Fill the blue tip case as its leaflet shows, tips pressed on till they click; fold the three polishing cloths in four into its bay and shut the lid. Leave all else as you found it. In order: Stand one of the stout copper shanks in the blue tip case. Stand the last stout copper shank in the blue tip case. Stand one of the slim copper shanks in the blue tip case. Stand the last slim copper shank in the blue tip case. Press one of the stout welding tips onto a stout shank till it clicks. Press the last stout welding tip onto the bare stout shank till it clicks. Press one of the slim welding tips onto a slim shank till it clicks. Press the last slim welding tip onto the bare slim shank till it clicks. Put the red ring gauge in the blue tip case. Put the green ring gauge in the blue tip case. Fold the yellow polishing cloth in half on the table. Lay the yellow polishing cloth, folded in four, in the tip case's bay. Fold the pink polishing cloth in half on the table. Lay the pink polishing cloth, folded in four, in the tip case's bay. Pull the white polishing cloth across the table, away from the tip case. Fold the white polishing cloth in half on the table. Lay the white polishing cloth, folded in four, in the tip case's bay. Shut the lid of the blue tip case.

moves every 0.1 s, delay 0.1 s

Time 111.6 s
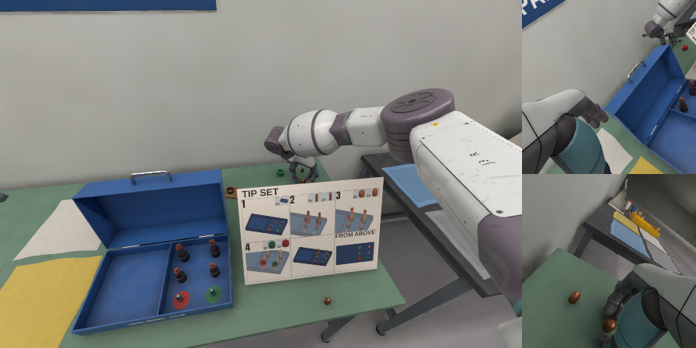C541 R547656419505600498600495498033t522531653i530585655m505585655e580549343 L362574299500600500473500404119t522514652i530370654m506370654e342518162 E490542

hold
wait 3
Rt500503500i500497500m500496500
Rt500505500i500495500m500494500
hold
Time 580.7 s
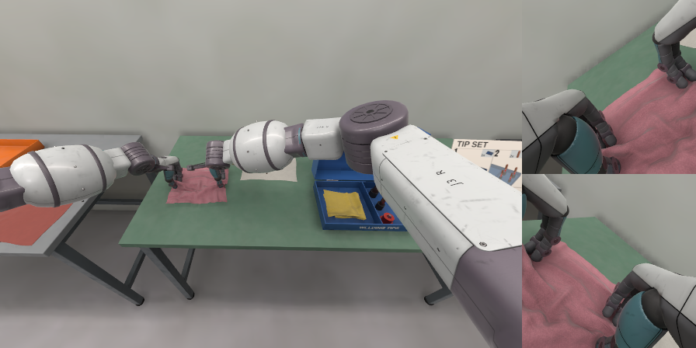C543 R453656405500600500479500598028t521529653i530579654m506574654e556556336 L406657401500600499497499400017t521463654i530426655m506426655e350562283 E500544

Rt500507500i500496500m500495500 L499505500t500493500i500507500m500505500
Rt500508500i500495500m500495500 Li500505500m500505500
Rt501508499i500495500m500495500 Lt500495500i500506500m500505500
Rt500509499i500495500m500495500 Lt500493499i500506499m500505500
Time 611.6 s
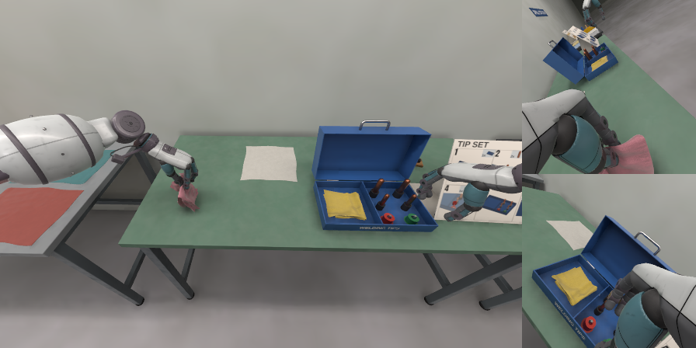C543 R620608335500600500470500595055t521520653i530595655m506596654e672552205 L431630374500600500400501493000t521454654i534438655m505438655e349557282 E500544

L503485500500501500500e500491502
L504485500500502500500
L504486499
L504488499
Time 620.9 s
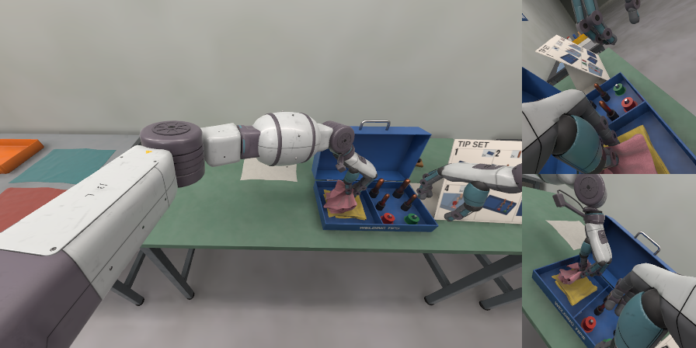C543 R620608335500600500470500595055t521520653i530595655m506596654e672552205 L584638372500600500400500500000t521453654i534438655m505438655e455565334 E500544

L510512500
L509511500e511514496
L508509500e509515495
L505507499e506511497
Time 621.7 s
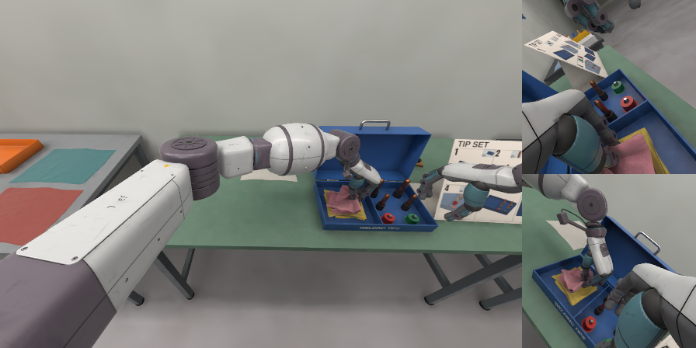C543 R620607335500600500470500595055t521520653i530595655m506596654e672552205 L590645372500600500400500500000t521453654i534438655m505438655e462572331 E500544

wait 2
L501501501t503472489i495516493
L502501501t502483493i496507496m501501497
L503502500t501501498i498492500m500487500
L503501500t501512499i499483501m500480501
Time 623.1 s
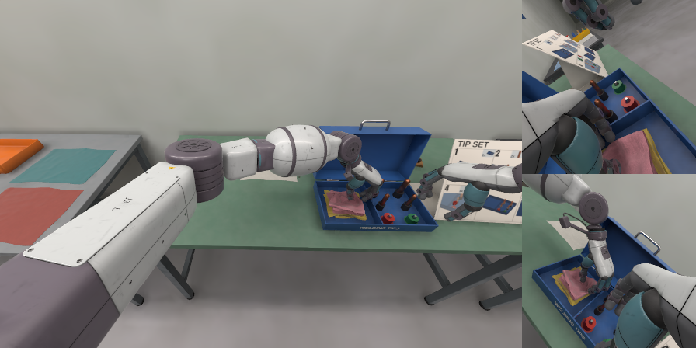C543 R620608335500600500470500595055t521520653i530595655m506596654e672552204 L592646372500600500400500500029t522467653i530418655m505418655e465573331 E500544

L501500505503500500500
L501499506504500500500
L501499507504500500500
L501499507504500500500
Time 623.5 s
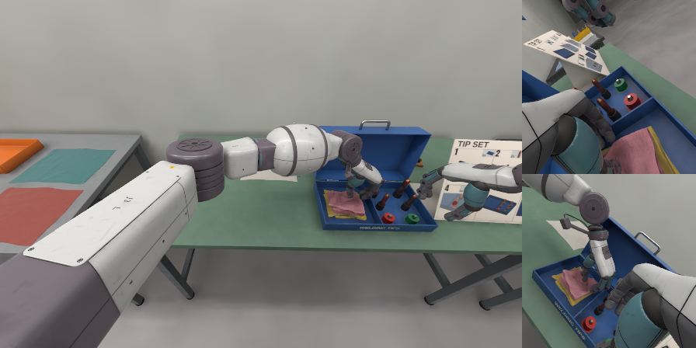C543 R620608335500600500470500595055t521520653i530595655m506596654e672552205 L592646375500600504400500500029t522467653i530418655m505418655e465572331 E500544

L501499506504500500500
L501499506503500500500
L501499506503500500500
L501498506503500500500
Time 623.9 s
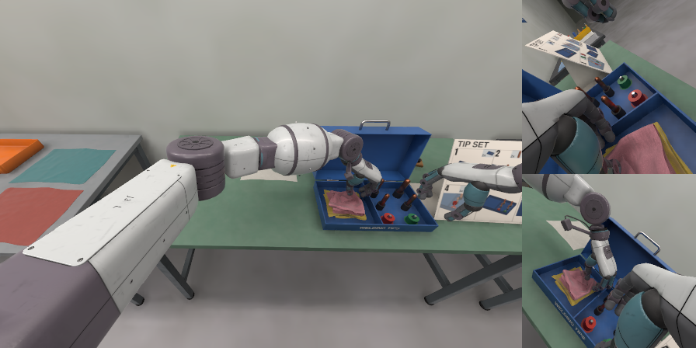C543 R620607335500600500470500595055t521520653i530595655m506596654e672552205 L593646378500600509400500500029t522467653i530418655m505418655e466571331 E500544

L501497506503500500500
L501497506503500500500
L501498504e501501499
Le500503499
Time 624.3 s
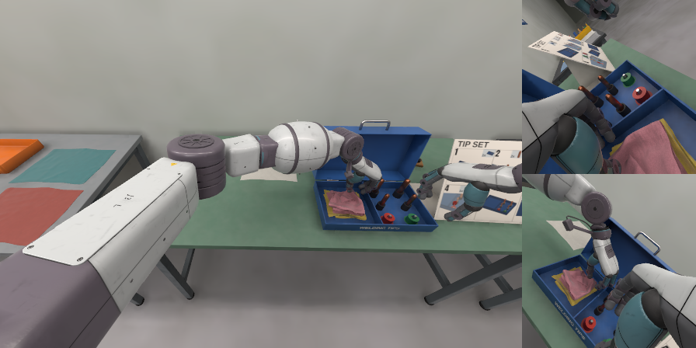C543 R620608335500600500470500595055t521520653i530595655m506596654e672552205 L593645380500599513400500501029t522467653i530418655m505418655e466570331 E500544

hold
hold
L498495498500499499500
L496492496499499498500
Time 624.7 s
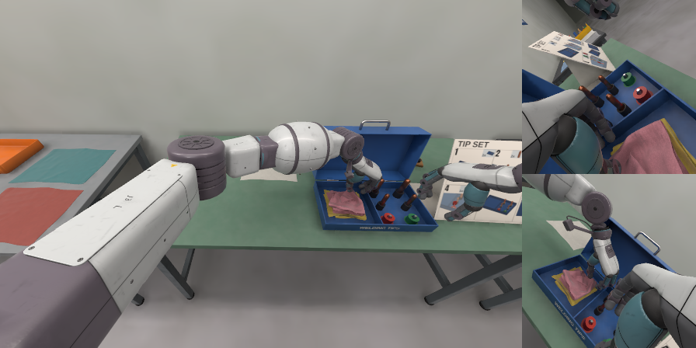C543 R620607335500600500470500595055t521520653i530595655m506596654e672552204 L593645380500599513400500500029t522467653i530418655m505418655e466571331 E500544

L494491494498500497500
L493493494498500497500
L493496493498500497500
L493498493498500497500
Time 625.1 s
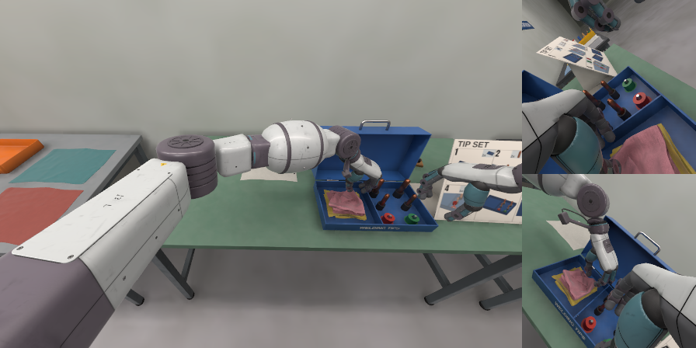C543 R621607335500600500470500595055t521520653i530595655m506596654e672552204 L591641378504599511400504500029t522467653i530418655m505418655e461571332 E500544

L492500490497500496500
L491500489497500495500
L488501488498500494500
L487502487498501493500
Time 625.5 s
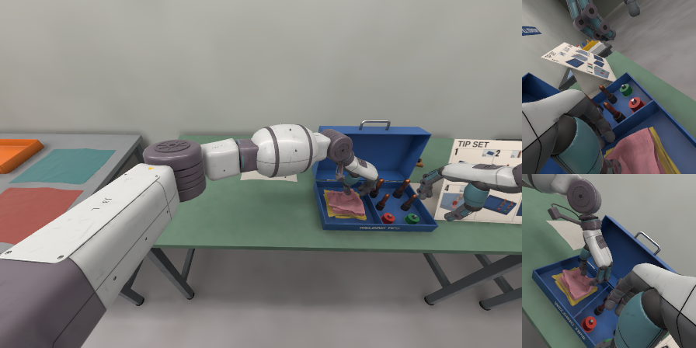C543 R620608335500600500470500595055t521520653i530595655m506596654e672552204 L588641373510599508401510499029t522467653i530418655m505418655e453574331 E500544

L487503486497501493500
L488504487497501494500
L491503490498500495500e482508496
L494505492499500496500
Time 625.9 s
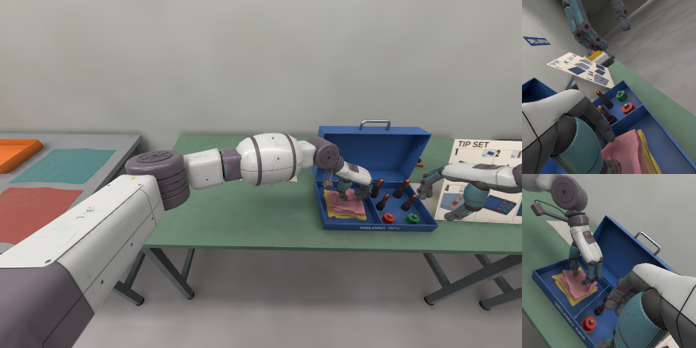C543 R621607335500600500470500595055t521520653i530595655m506596654e672552204 L583642368520598505402520500029t522467653i530418655m505418655e443580329 E500544

L496506496
L498508498499500499500
L499509500500500499500
L499511500500500499500
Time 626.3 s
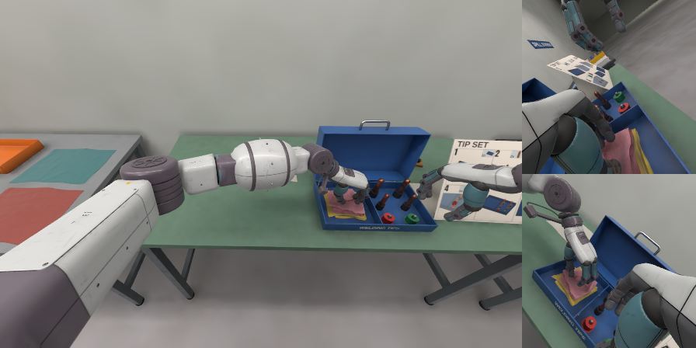C543 R620608335500600500470500595055t521520653i530595655m506596654e672552205 L582645366523597504403523499029t522467653i530418655m505418655e439583328 E500544

L499510499
L499507500
L500504501
L500503503
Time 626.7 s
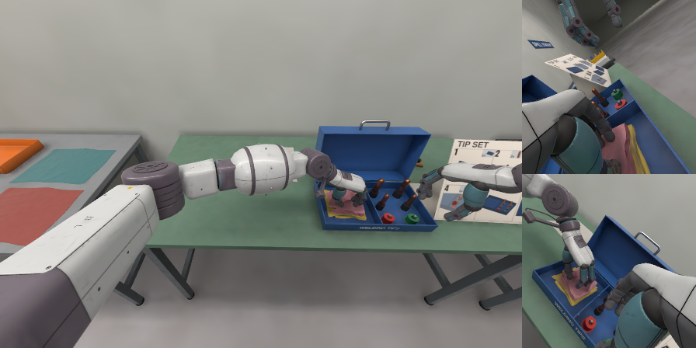C543 R620608335500600500470500595055t521520653i530595655m506596654e672552205 L581649366524597504403524499029t522467653i530418655m505418655e439586327 E500544

L500501505501500500500
L500501507502500500500
L500500507
L500500506501500500500
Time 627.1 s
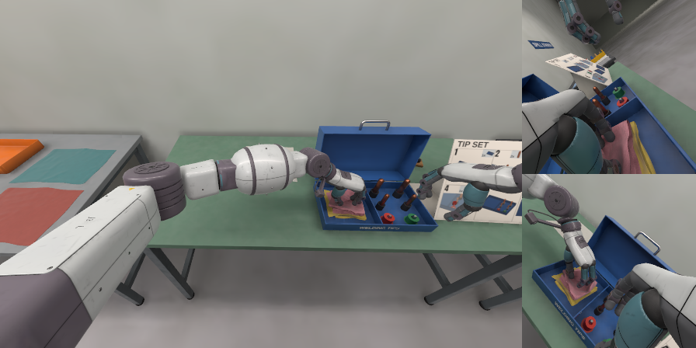C543 R620608335500600500470500595055t521520653i530595655m506596654e672552205 L581649368524597506403524500029t522467653i530418655m505418655e440586327 E500544

L500500506502499500500
L500500506
L500500506502500500500
L500500507
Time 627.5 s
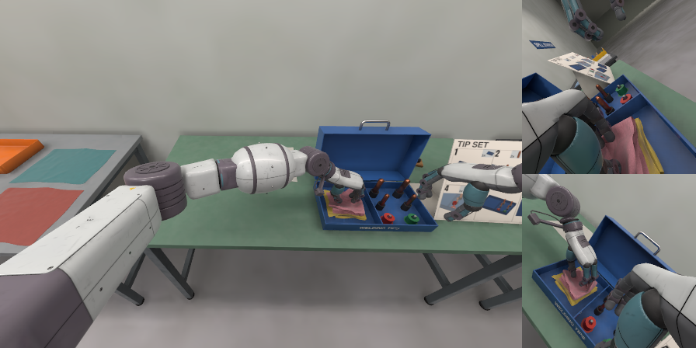C543 R620608335500600500470500595055t521520653i530595655m506596654e672552205 L581649371524597508403524500029t522467653i530418655m505418655e440586327 E500544

L500500507501499500500
L500500507502499500500
L500500507e501497502
L500500507502500500500e502497502
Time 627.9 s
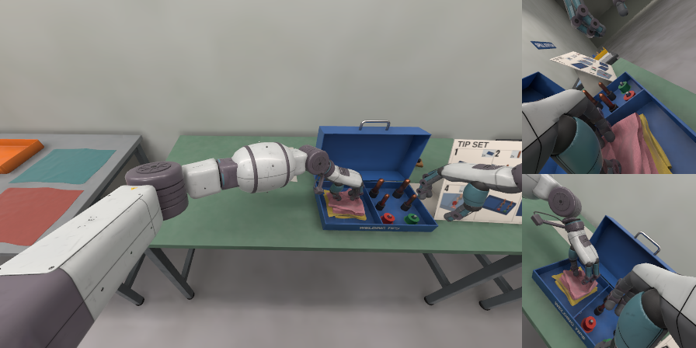C543 R620608335500600500470500595055t521520653i530595655m506596654e672552205 L581649374523597510403524500029t522467653i530418655m505418655e441586327 E500544

L500500507e502498501
L500500507502499500500
L500500505
hold
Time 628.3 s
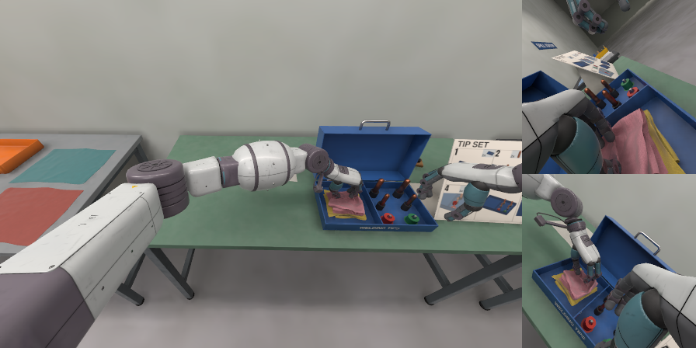C543 R620608335500600500470500595055t521520653i530595655m506596654e672552205 L581649377523596513403524499029t522467653i530418655m505418655e442585328 E500544

hold
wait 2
L500501503
L500501505501500499500
L501501505
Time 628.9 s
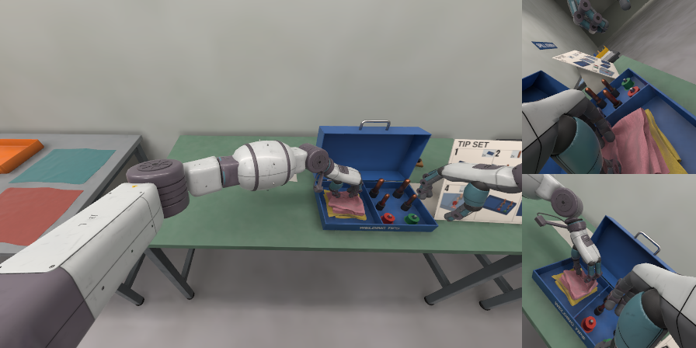C543 R620607335500600500470500595055t521520653i530595655m506596654e672552205 L581649378523596513403524499029t522467653i530418655m505418655e442585328 E500544

L501502505501500500500
L501502505502500500500
L500501506
L500501505502500500500
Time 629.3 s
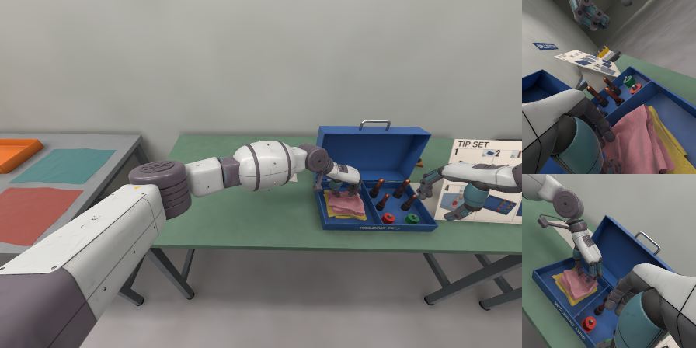C543 R620608335500600500470500595055t521520653i530595655m506596654e672552205 L582649380524596515403524500029t522467653i530418655m505418655e443586327 E500544

L501501505
L502501505501500500500
L502500506501499500500
L501500505502499500500
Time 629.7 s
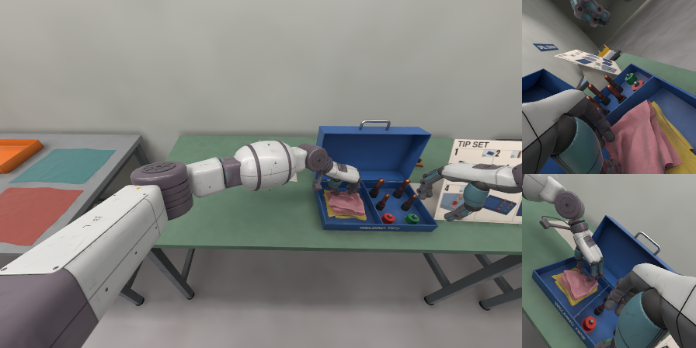C543 R620607335500600500470500595055t521520653i530595655m506596654e672552205 L582650382524596517403524501029t522467653i530418655m505418655e444586327 E500544

L501501505
L501501505502500500500
L502500505502500500500
L502500505502499500500
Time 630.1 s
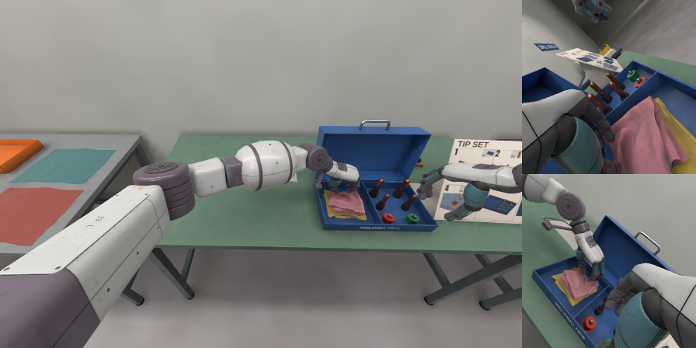C543 R620608335500600500470500595055t521520653i530595655m506596654e672552205 L582650385524595519403524500029t522467653i530418655m505418655e445586327 E500544

L501501506502499500500
L501501506
L501500506502500499500
L501500505
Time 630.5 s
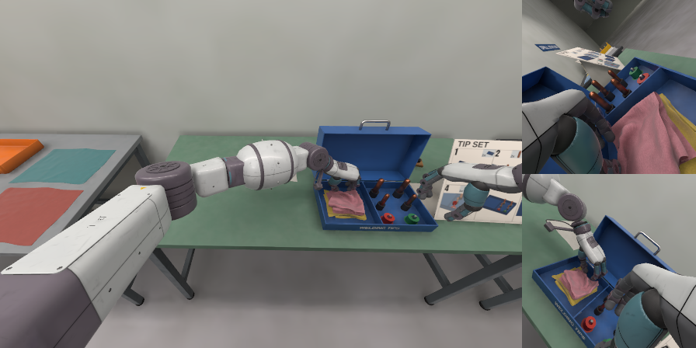C543 R620608335500600500470500595055t521520653i530595655m506596654e672552205 L583650387524595522403524500029t522467653i530418655m505418655e446586327 E500544

L501501504502499500500
L501500502
hold
Lm500499500
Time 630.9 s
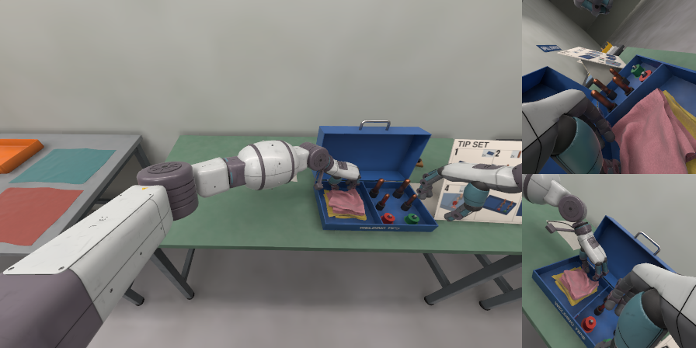C543 R620607335500600500470500595055t521520653i530595655m506596654e672552205 L584650389524594524403525500028t522467653i530418655m506418655e447586327 E500544

hold
L500499501t500503501i500497500m500495500
L500496500t500506501i500493500m500491500
L500492499499500501500t500509500i500490500m500486500e499490504
L500485498498500502500t500511500i500489500m500484499
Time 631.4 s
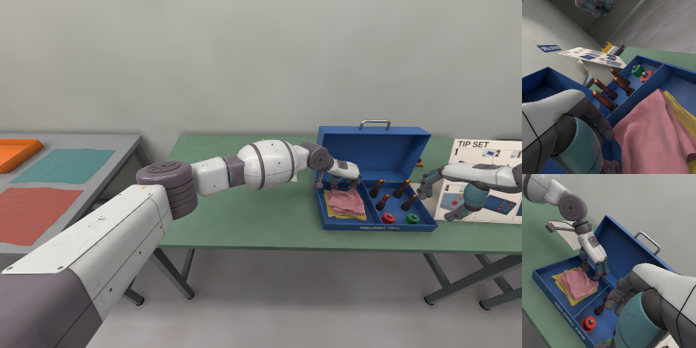C543 R620607335500600500470500595055t521520653i530595655m506596654e672552204 L583649389524594524403525500038t521471654i530413655m506412654e447586327 E500544

L499479496498501503500t500512500i500489500m500488500
L496475494497501504500t500512500i500489500m500492500
L493473493496501505500t500511500i500489500m500493501
L492473492495501506500t500511500i500489500m500492500
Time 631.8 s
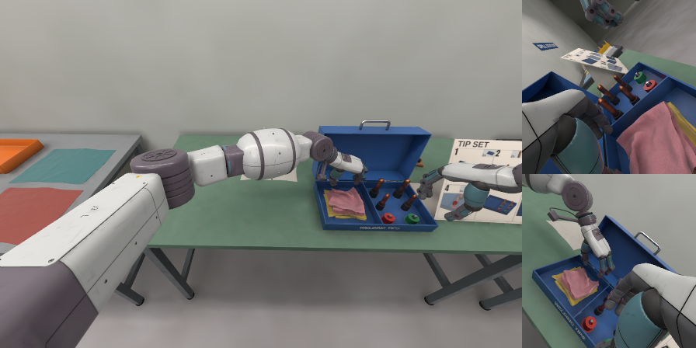C543 R620607335500600500470500595055t521520653i530595655m506596654e672552204 L582640387520596521402520500066t521485654i530399655m506397654e446579330 E500544

L491475492495501506500t500511500i500489500m500490500e497476507
L489477493495501506500t500512500i500489500m500489500e495477506
L485482496495500505500t500512500i500489500m500489500e492483504
L480490498496500504500t500511500i500490500m500489500e487492501
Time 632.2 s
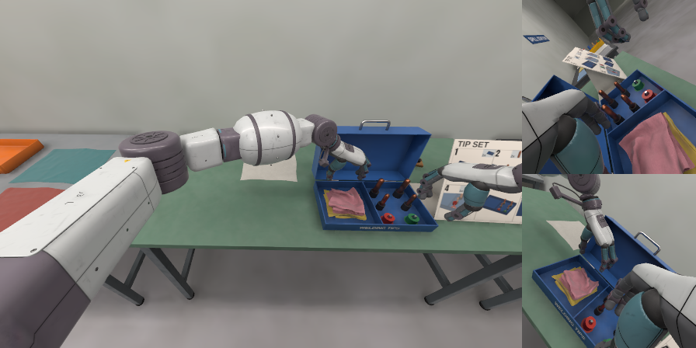C543 R620607335500600500470500595055t521520653i530595655m506596654e672552205 L577630383512598514401512500094t521499654i530384655m506385655e443569333 E500544

L474495501497500503500t500508500i500493500m500491500e482495500
L471498501497500502500i500496500m500495500e479497499
L471499502497500502500e478498498
L471500503497501502500t500501500e479498498
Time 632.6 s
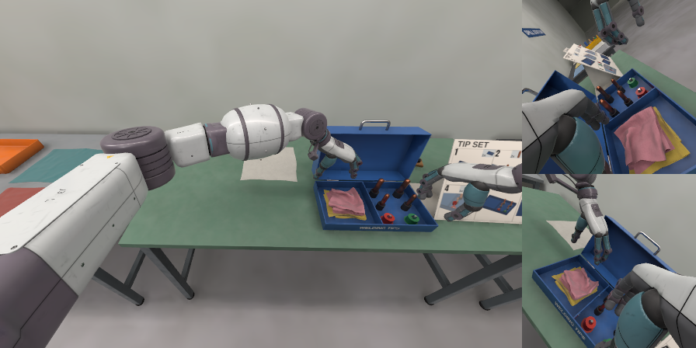C543 R620608335500600500470500595055t521520653i530595655m506596654e672552204 L566628383508599510400508499114t521509653i530375655m506375655e436567333 E500544

L471500502
L471500502498500502500
L471500503497500502500
L471500503497500502500
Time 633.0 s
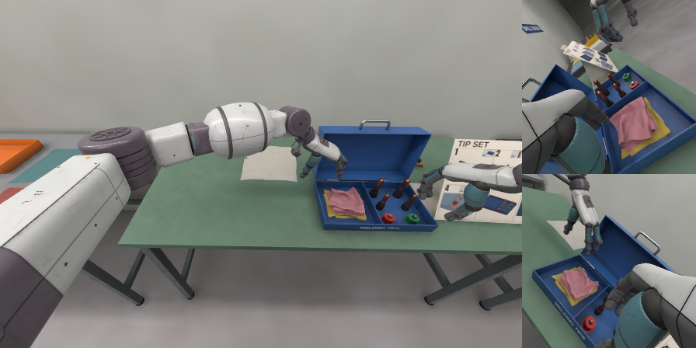C543 R620607335500600500470500595055t521520653i530595655m506596654e672552204 L554628384506600507400506500115t521510653i530375655m506375655e427566331 E500544

L471500502498500502500e481496497
L471500502498500502500e481495496
L471500502497500502500e482496496
L471501502497500503500
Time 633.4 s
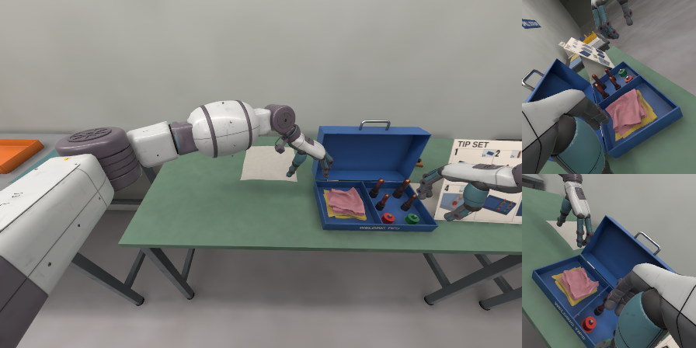C543 R620608335500600500470500595055t521520653i530595655m506596654e672552205 L541628385503600504400503500115t521510653i530375655m506375655e418566330 E500544

L471502504
L473501507498500502500
L475504510
L479507514
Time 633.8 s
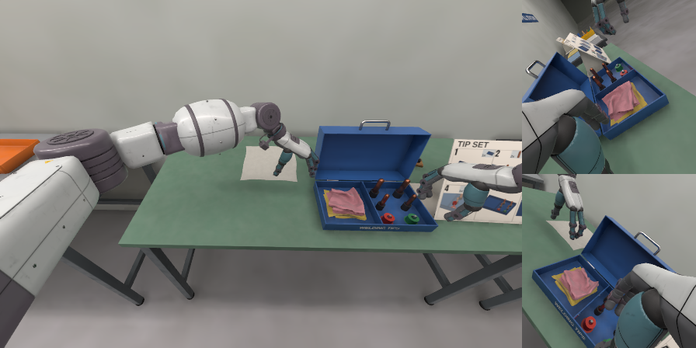C543 R621608335500600500470500595055t521520653i530595655m506596654e672552205 L529628387501600501400501500115t521510653i530375655m506375655e411565328 E500544

L481509518
L482510521e501502500
L483510522
L483510522500500501500
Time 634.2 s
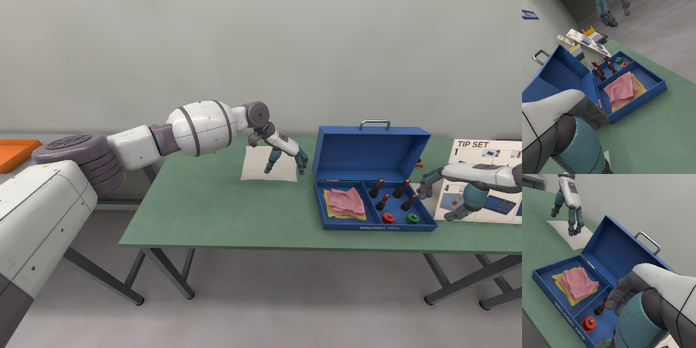C543 R620608335500600500470500595055t521520653i530595655m506596654e672552205 L520633396501600500400501500115t521510653i530375655m506375655e409568327 E500544

L483511521
L483511522
L484511521
L485513520
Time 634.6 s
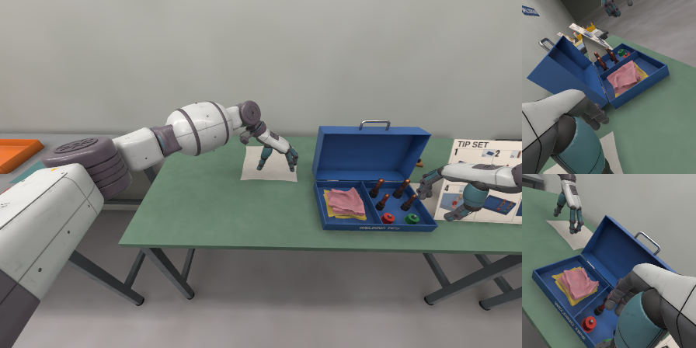C543 R620608335500600500470500595055t521520653i530595655m506596654e672552205 L514637404500600500400500500115t521510653i530375655m506375655e411570327 E500544

L487516518
L491521515e511506502
L495523512
L497523509
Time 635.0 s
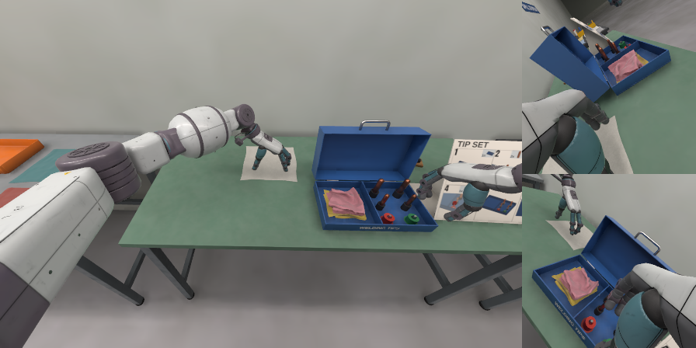C543 R620608335500600500470500595055t521520653i530595655m506596654e672552205 L509644411500600500400500500115t521510653i530375655m506375655e415573327 E500544

L498520507
L499513505
L499507502
L499503501
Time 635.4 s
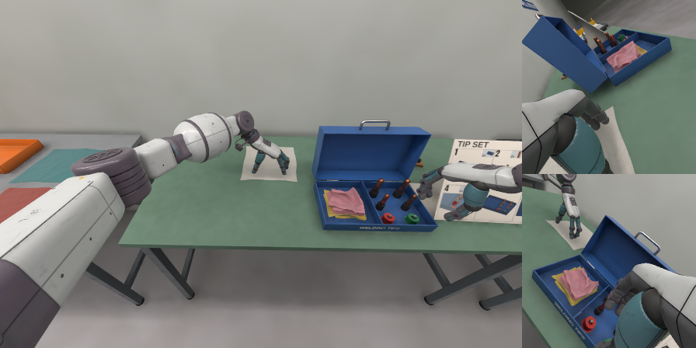C543 R620608335500600500470500595055t521520653i530595655m506596654e672552205 L508651413500600500400500500115t521510653i530375655m506375655e420577327 E500544

hold
L500500500
hold
hold
hold
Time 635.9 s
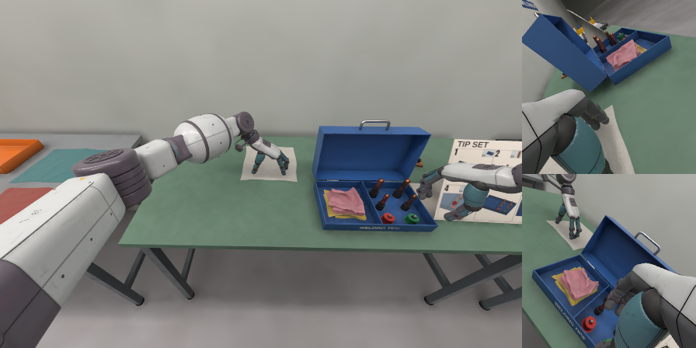C543 R620608335500600500470500595055t521520653i530595655m506596654e672552205 L508652413500600500400500500115t521510653i530375655m506375655e420577327 E500544

L500501501
L500503502
L500505503499500499500
L500505503
L500505504
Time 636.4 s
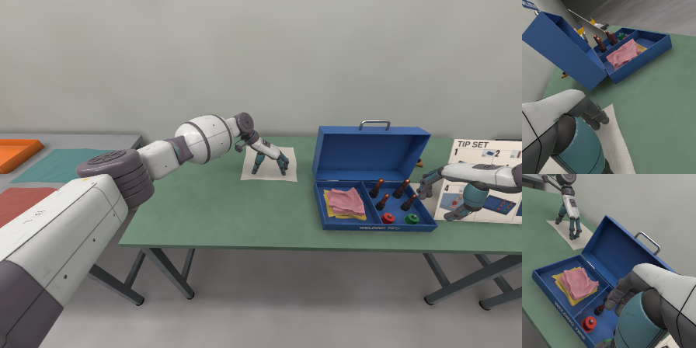C543 R620608335500600500470500595055t521520653i530595655m506596654e672552205 L508653414501600499400501500115t521510653i530375655m506375655e421578327 E500544

L501504503
hold
hold
hold
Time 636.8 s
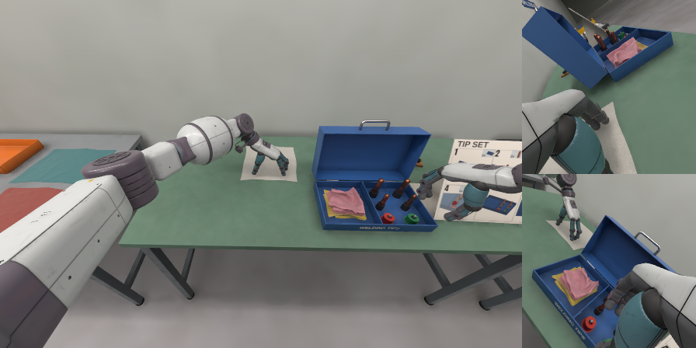C543 R620608335500600500470500595055t521520653i530595655m506596654e672552205 L508655415501600499400501500115t521510653i530375655m506375655e423579327 E500544

L499501500
L500502500
L500503500
L500503500
L500503500
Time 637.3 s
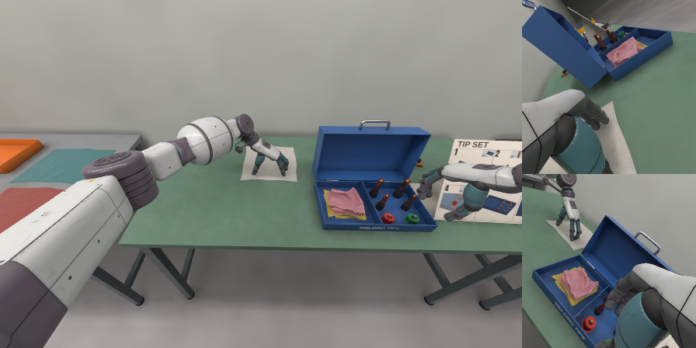C543 R620608335500600500470500595055t521520653i530595655m506596654e672552205 L508655415501600500400501500115t521510653i530375655m506375655e424579327 E500544

L500503500
L500503500
L500503500
L500503500
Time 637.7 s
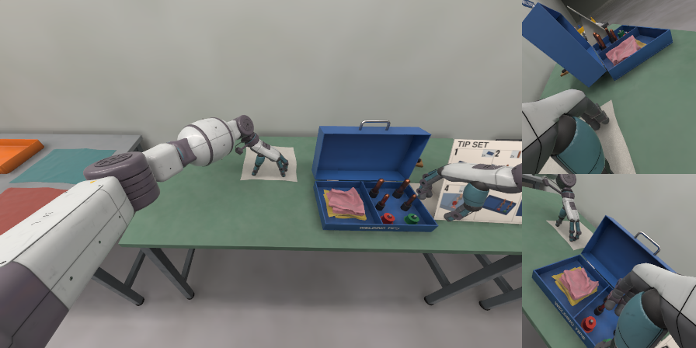C543 R620608335500600500470500595055t521520653i530595655m506596654e672552205 L508656415501600500400501500115t521510653i530375655m506375655e424580327 E500544

L500503500
L500504500
hold
hold
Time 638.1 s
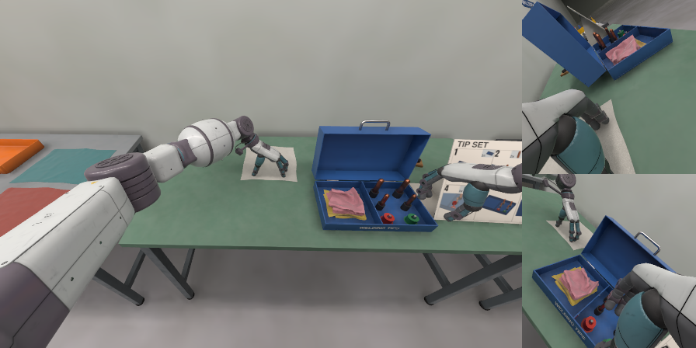C543 R620608335500600500470500595055t521520653i530595655m506596654e672552205 L508657416501600500400501500115t521510653i530375655m506375654e424580327 E500544

hold
hold
hold
Lt501499500m500499500
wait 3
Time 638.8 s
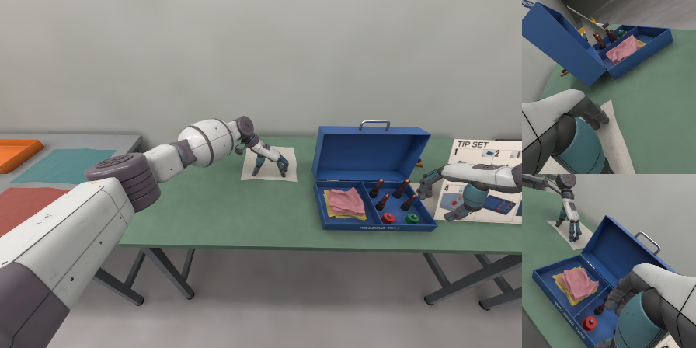C543 R620608335500600500470500595055t521520653i530595655m506596654e672552205 L508657415501600500400501500115t521510653i530375655m506374654e424580327 E500544

L500503498
L500503496t501499499
L500503494
L500503492m501500501
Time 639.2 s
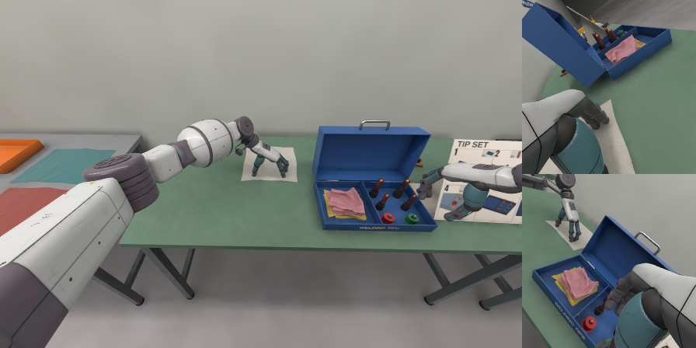C543 R620608335500600500470500595055t521520653i530595655m506596654e672552205 L508657414501600500400501500114t522509653i530375655m505374654e423580327 E500544

L499503490m501501501
L500503488t499501501
L500503486
L499503485
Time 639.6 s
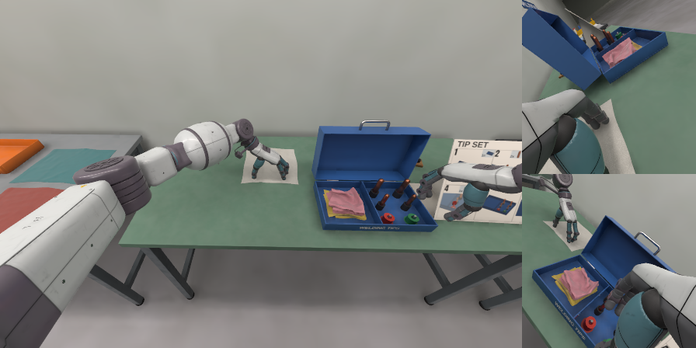C543 R620608335500600500470500595055t521520653i530595655m506596654e672552205 L508657410502600500400502500116t521510652i530375655m506373654e419581326 E500544

L499504485m500502501
L499504485
L500503485m500502501
L500503485m501502500
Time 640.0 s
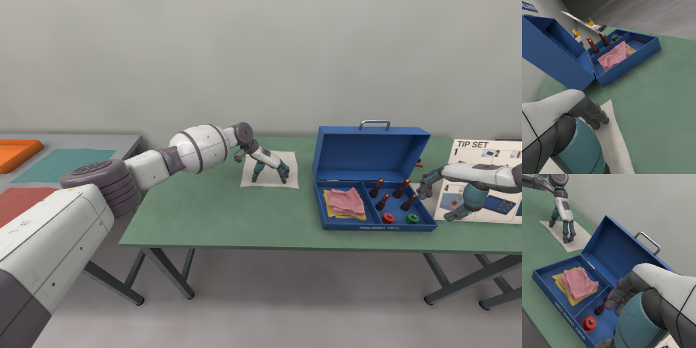C543 R620608335500600500470500595055t521520653i530595655m506596654e672552205 L508657404501600500400501500115t521510653i530375655m506374655e413582324 E500544

L500504485t501499500m501502500
L500504486
L499503487
L499503489
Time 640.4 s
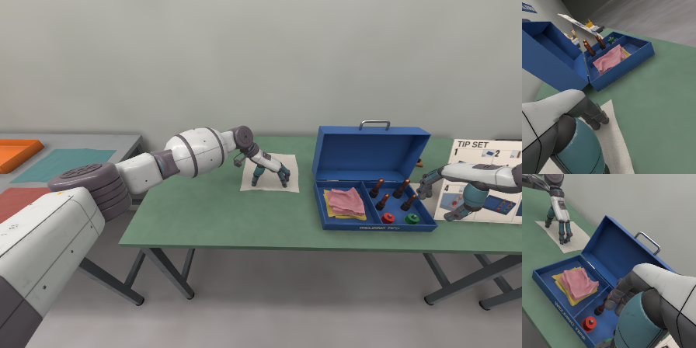C543 R620608335500600500470500595055t521520653i530595655m506596654e672552205 L508657399501600500400501500114t521509653i530375655m506375655e408583322 E500544

L500504491
L500504495
Lt501500500
hold
